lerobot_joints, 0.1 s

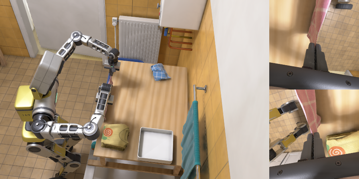R joints 99 14 -86 90 -75 95 -2, 400 8 982, -12 4 -99, 98 -18 -12, 2. L joints 122 51 -121 90 -67 90 -67, 454 302 981, -12 0 -99, -98 17 12, 2. Torso joints 359. Base. Camera 472 -1044 2484, 8 62 -78, 100 -7 4
{"right_j1.pos": 98.5, "right_j2.pos": 14.0, "right_j3.pos": -86.2, "right_j4.pos": 90.2, "right_j5.pos": -74.6, "right_j6.pos": 95.0, "right_j7.pos": -1.9, "right_grip.pos": 2, "left_j1.pos": 121.8, "left_j2.pos": 50.6, "left_j3.pos": -121.5, "left_j4.pos": 90.1, "left_j5.pos": -67.0, "left_j6.pos": 90.2, "left_j7.pos": -67.2, "left_grip.pos": 2, "t1.pos": 358.8, "forward.pos": 0.0, "left.pos": 0.0, "turn_left.pos": 0.0}

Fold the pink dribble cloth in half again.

{"right_j1.pos": 97.1, "right_j2.pos": 13.9, "right_j3.pos": -87.3, "right_j4.pos": 87.6, "right_j5.pos": -76.3, "right_j6.pos": 94.2, "right_j7.pos": -4.8, "right_grip.pos": 2, "left_j1.pos": 119.0, "left_j2.pos": 48.4, "left_j3.pos": -121.3, "left_j4.pos": 86.7, "left_j5.pos": -67.3, "left_j6.pos": 88.6, "left_j7.pos": -68.5, "left_grip.pos": 2, "t1.pos": 358.8, "forward.pos": 0.0, "left.pos": 0.1, "turn_left.pos": 0.0}
